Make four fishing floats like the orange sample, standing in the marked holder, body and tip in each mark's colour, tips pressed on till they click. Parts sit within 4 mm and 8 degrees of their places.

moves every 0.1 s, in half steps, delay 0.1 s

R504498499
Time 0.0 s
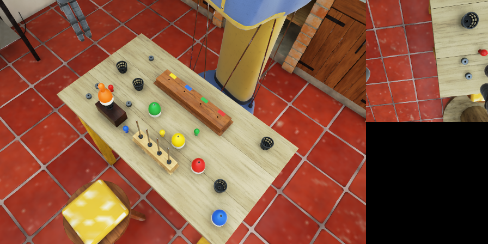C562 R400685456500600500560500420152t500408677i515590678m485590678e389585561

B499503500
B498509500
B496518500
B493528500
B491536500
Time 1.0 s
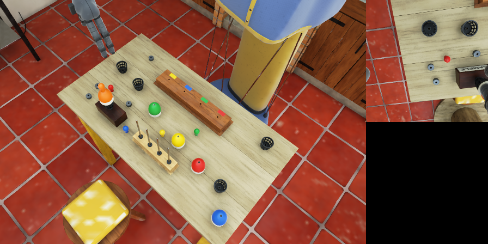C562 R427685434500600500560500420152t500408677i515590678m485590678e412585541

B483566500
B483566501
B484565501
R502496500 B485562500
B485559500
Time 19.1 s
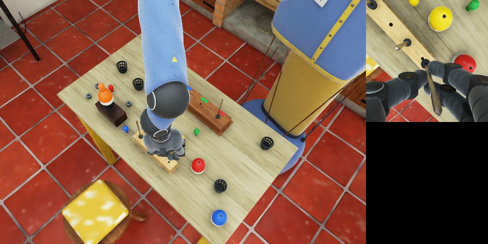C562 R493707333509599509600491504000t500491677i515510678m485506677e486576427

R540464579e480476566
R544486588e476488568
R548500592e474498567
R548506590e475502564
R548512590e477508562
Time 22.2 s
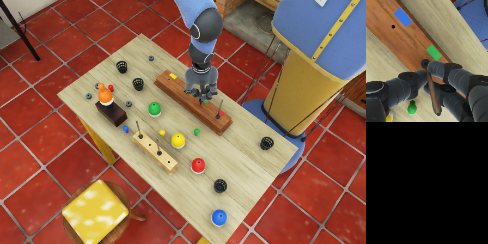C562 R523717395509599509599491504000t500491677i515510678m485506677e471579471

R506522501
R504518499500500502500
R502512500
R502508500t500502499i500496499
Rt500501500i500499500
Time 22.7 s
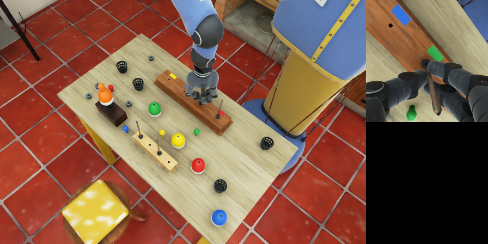C562 R524722395507599509600493504000t500491677i515510678m485506677e470582468

Rt500499500i500501500m500501500
Rt500498500i500502500m500503500
R504498499t500497500i500503500m500504500
Rt500496499i500504499m500505500e500496502
Rt500494500i500505500m500507501
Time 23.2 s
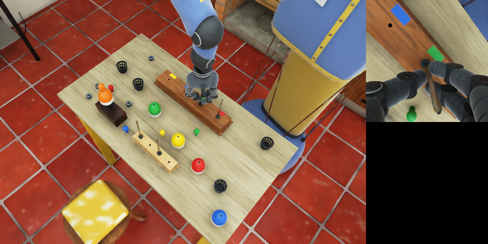C562 R524723395507599509600493504000t500488677i515512679m485509677e470583468

Rt500495500m500506501
Ri500502500
Rm500502500
hold
Rm500501500
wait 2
R504466499
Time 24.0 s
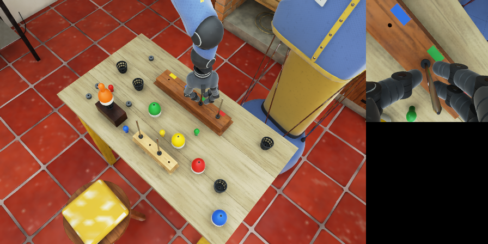C562 R524723395507599509600493504012t500482677i515517678m485516678e471582468

R502432502
R502408502e515442532
R504396499e519434533
R501392494e521434533
R491398483e522442527
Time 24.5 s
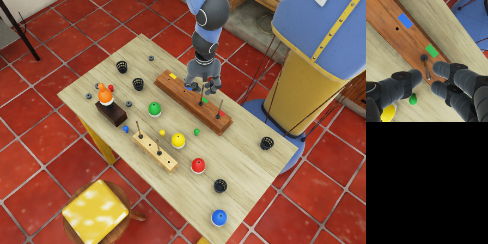C562 R524705395507599508600493504012t500482677i515517678m485517678e474570474

R471424456e518460499
R453454428e514480470
R440478414e509494450
R438488410502500500500e507502442
R440494410e507508438
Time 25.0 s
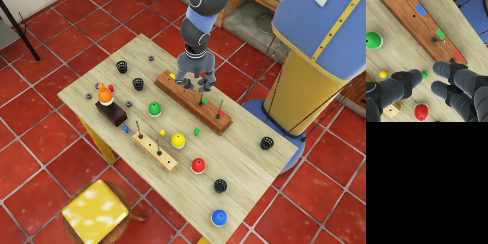C562 R514687382507599509600492504012t500482677i515517678m485517678e479560471

R440500412500500500500e508512434
R440506412e510514432
R440510412e511518427
R441516416498500502500e513524427
R445520419498500500500e513526429
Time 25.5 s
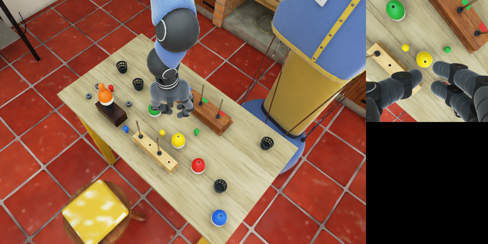C562 R496688357509599510599491504012t500482677i515517678m485517678e482562451

R453524432
R466524449
R479524469
R492522485
R499512494
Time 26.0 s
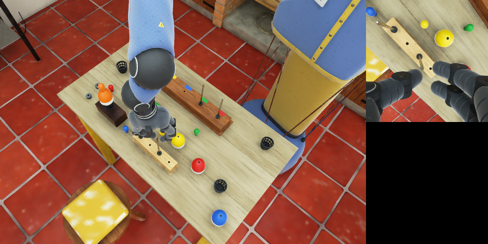C562 R484695341510599510599490503012t500482677i515517678m485517678e485569436

R502502498
hold
hold
R504518499
R504538499
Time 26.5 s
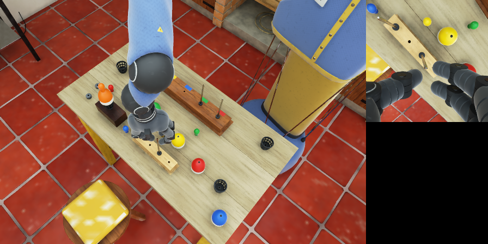C562 R483697340509599509599491504012t500482677i515517678m485517678e485570436

R502554500
R502558500
R504562499e493542483
R504558499e495538483
R504550499
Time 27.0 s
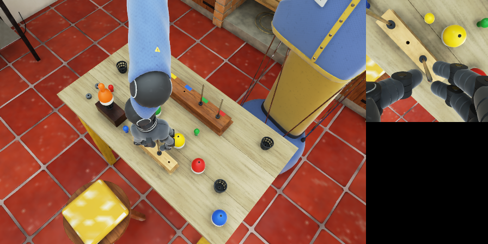C562 R483712340509599509599490504012t500482677i515517678m485517678e483579433

R504540499
R502528502
R502518502
R502506500
R504500499
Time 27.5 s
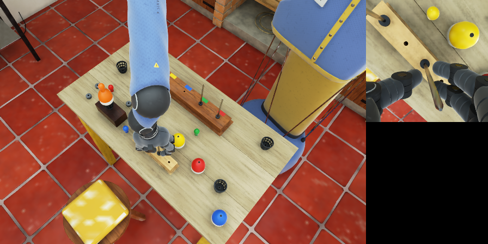C562 R483723341509599509599490504012t500482677i515517678m485517678e481586431

Rt500504500i500496500m500496500
Rt500505500i500495500m500495500
Rt500505500i500495500m500495500
Rt500505500i500495500m500495500
Rt500505500i500495500m500495500
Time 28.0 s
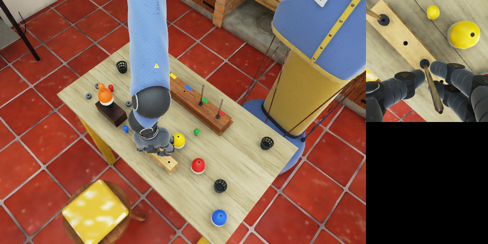C562 R484723340509599509599491504003t500487677i515513678m485512678e481586431

Rt500501500i500499500m500499500
R502492500t500503498i500497498m500498499
R502470500
R504444499t500504498i500496498m500497499
R504416501i500496499e511452508
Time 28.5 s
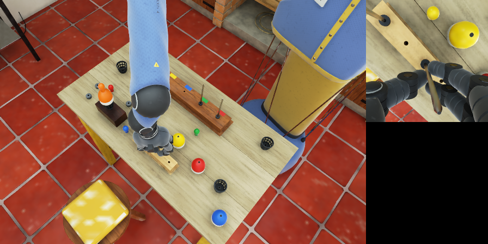C562 R483721340509599509599491504000t500490676i515510678m485508678e481585431

R507408507e514446510
R518430538t500503499
R528468575
R531490594
R533500596e477494574
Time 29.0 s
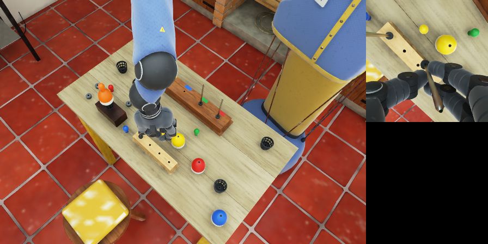C562 R487703349508599509600491504000t500490676i515510678m485506677e481572443

R537506596e479496574
R537506594e479502576
R537508596e481506576
R535510598e483508575
R535510598e485510575
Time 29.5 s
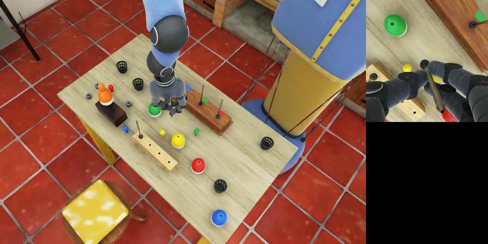C562 R496704375508599508600491504000t500490676i515510678m485506677e475570466

R535512596e487510577
R532514590
R531514584
R527514571
R523514555
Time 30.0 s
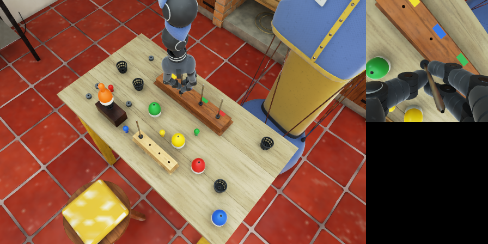C562 R504709401509599508600491504000t500490676i515510678m485506677e472573487

R516514536e497510523
R509510519
R505504507
hold
hold
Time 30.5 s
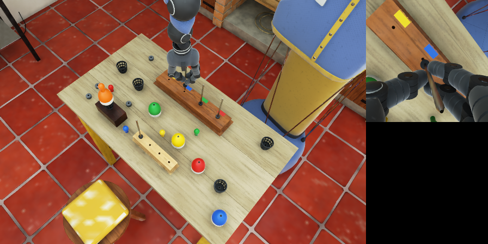C562 R508712410509599509599491504000t500490676i515510678m485506677e471575493

R504496499
hold
R502500500
R500504502
R500508502
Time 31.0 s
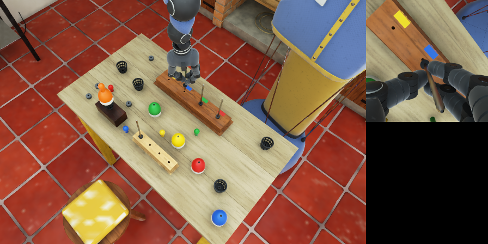C562 R508713411509599509599490504000t500490676i515510678m485506677e471575493

R502512500
R502514498
R504512499
hold
R504500499
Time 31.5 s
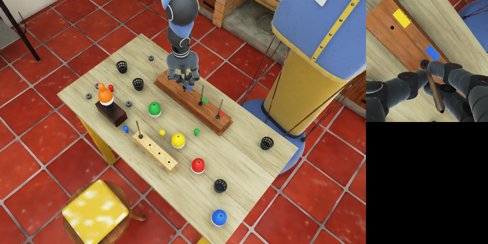C562 R507716411509599509599490504000t500490676i515510678m485506677e470578493

hold
hold
R502506498502500500500
R502518498504500499500
R504522497
R504518497
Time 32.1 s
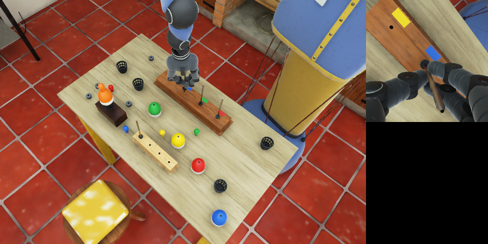C562 R507719411510599511599490504000t500490676i515510678m485506677e469579490

R504514499i500495498
R502508500t500502500i500496499
Rt500501500i500499500
Rt500499500i500501500m500501500
Rt500498499i500502499m500503500
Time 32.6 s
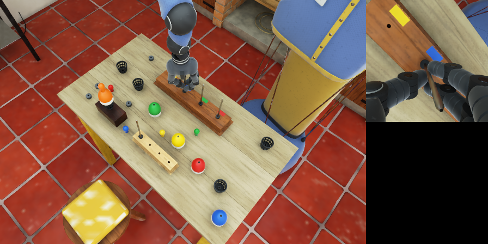C562 R507723410510599511599490503000t500490677i515510679m485506677e469582489

Rt500497499i500503499m500504500
Rt500496500i500505500m500505500
R504498499t500494500i500505500m500507500
Rm500506501
Rt500497500
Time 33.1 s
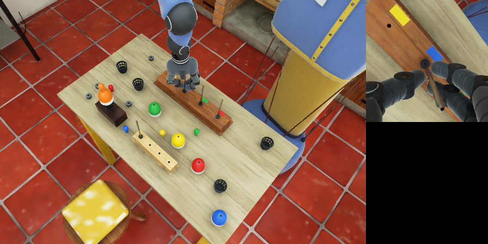C562 R507723410510599511599490503006t500485676i515515678m485512677e469582489

Rm500502501
hold
Rm500501500
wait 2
R502466500e507478509
R502432500e514458522
R504406499e519446530
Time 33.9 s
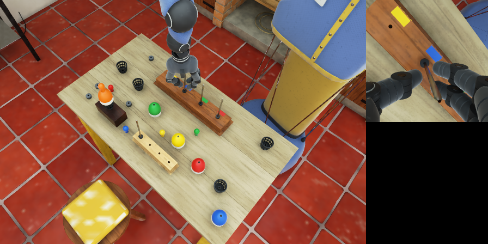C562 R507718410509599511599490503012t500482676i515517678m485516678e469580490

R504398501e523444529
R499394496e524442527
R492398485e523448517
R471426458e516464485
R449454429e509480454
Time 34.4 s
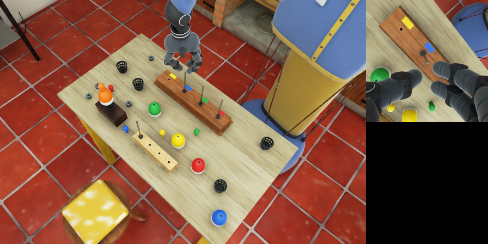C562 R505691408509599510599490504012t500482676i515517678m485516678e476563497

R437476417e504492437
R436488415e502498433
R436494415498500502500e501504429
R436500415e501508427
R437506417e502514423
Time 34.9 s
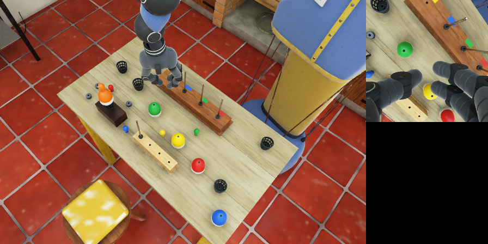C562 R487687385510599511599490503012t500482676i515517678m485516678e478560480

R437510417e504518420
R439516416e504524420
R442520422e504528422
R452524437e504530433
R464526453496500503500e502528449
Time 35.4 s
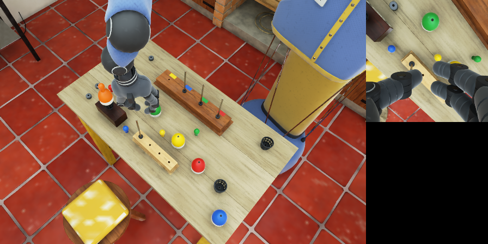C562 R470691363510599511599489503012t500482676i515517678m485516678e479564458

R479526471
R490520485
R497510494
hold
hold
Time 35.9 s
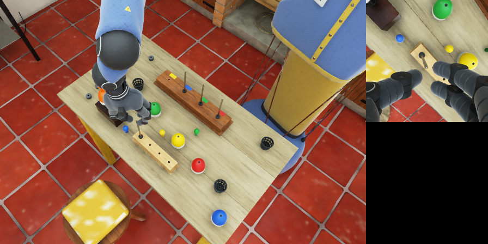C562 R465697357509599510599490503012t500482676i515517678m485516678e480569450

hold
R504518501
R504538501
R504554499
R502560500
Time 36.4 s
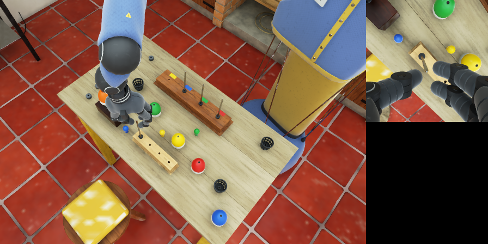C562 R465703357509599509599490503012t500482676i515517678m485516678e479572449

R504562501
R504558499e492538485
R504550499e492536489
R504540499e489546494
R502530502e488544500
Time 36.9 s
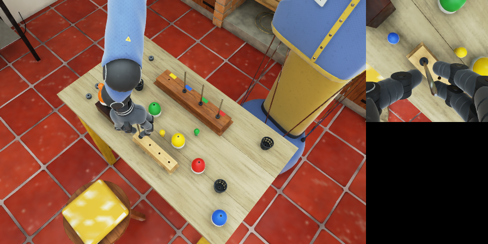C562 R465719357509599510599490503012t500482676i515517678m485516678e476582446

R502518500e488538504
R502508500
R504500499
hold
Rt500504500i500496500m500495500
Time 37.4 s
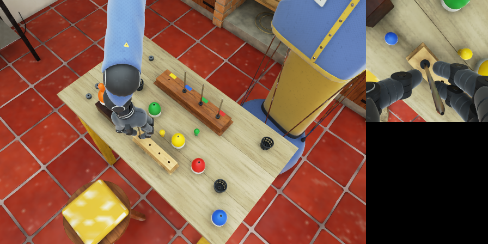C562 R465723358509599509599490503012t500482676i515517678m485516678e474589447

hold
Ri500496500
Rt500504500i500495500m500495500
Rm500495500
Rt500504500i500495500
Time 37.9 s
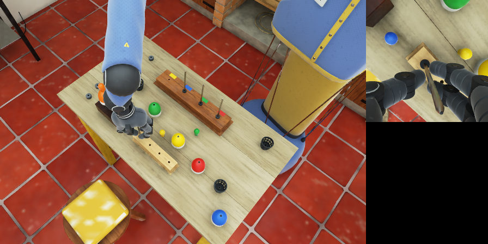C562 R465723357509599509599490504001t500487676i515511678m485510678e474589447

Rt500504500i500496500m500497500
Rt500501499i500499499m500499499
R502484500t500502498i500498498m500498499
R504458499m500499499
R504428501t500503499i500496499m500498500
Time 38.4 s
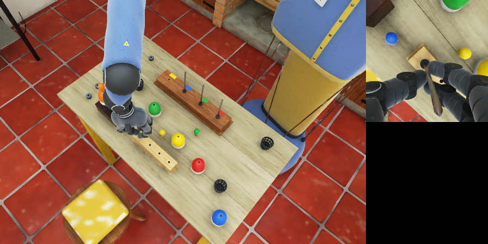C562 R465721357509599509599490504000t500489676i515510678m485506677e474588448

R505406505
R512406523
R524426553e500456553
R532452578e493466574
R535476594e489482585
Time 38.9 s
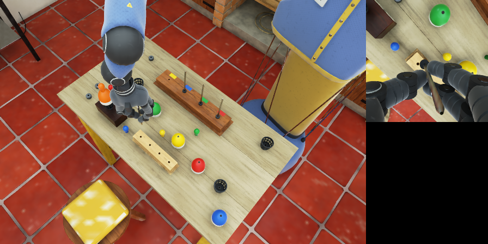C562 R469700365509599509600491504000t500490676i515509678m485505677e475575458

R537494598
R539504597
R539510595
R537514596e492510582
R539518595e496510580
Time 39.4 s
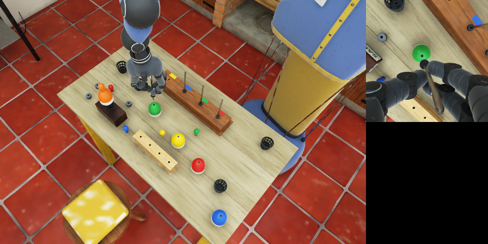C562 R478700392509599509600491504000t500490676i515509678m485505677e472573483

R539522595502500500500e496518581
R536526592e496524578
R534528588e498524577
R532526574e500524565
R527524559e500524553
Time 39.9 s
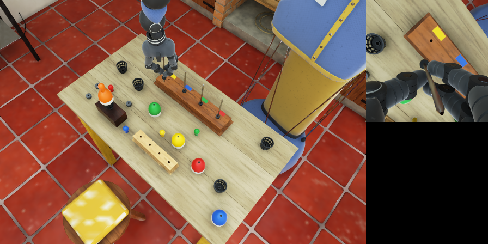C562 R488707417509599509600491504000t500490676i515509678m485505677e471577506

R518520542e499520536
R512516524
R508510513
hold
hold
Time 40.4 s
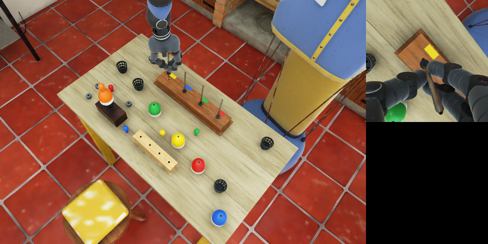C562 R491712426509599509600491503000t500490676i515509678m485505677e471581515

hold
R504500497
R504504497
R504508499
R502512500
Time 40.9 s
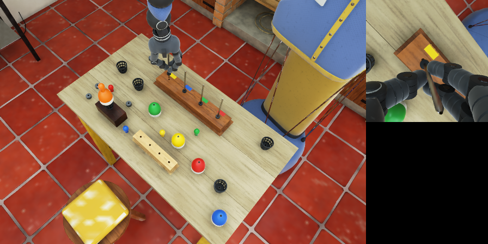C562 R491713426509599510600491503000t500490676i515509678m485505677e471581514

R502512500
R502510500
R504506499
R504500499
hold
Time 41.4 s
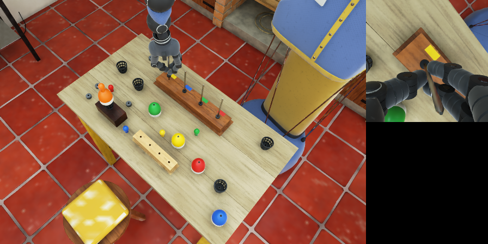C562 R491717426509599510599491504000t500490676i515509678m485505677e470584514

hold
R502506500
R502516500
R502522500500500498500
R500518500
R502512500
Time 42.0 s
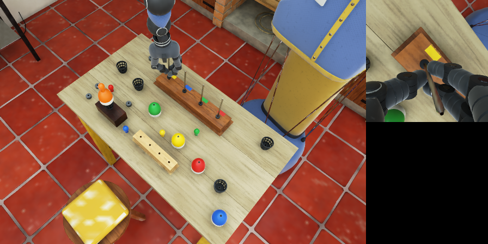C562 R491720426510599510599490504000t500490676i515509678m485505677e470586513

R504508499t500502500i500497499e499502496
Rt500501500i500499500
Rt500499500i500501500m500501500
Rt500498500i500502500m500503500
Rt500496500i500503500m500504500
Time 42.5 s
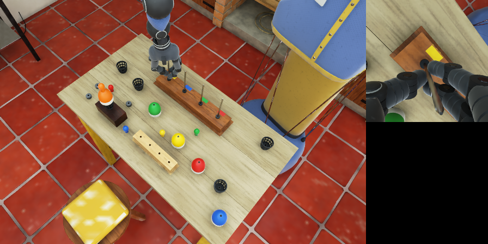C562 R491722426510599509599490504000t500489676i515510679m485505677e469586512

Rt500496500i500504500m500505500
Rt500495500i500505500m500509501
hold
hold
hold
